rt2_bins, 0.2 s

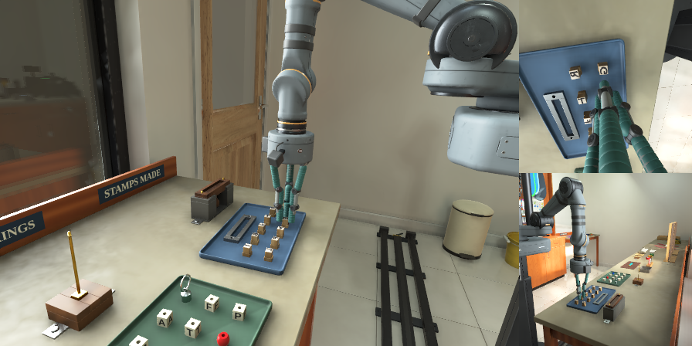R 450 134 32, -1 0 -100, -65 -76 1, 16. Base. Camera 167 732 342, 49 -82 -30, -85 -53 4

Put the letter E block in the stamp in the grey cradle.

0 135 130 154 128 127 125 235 128 128 128
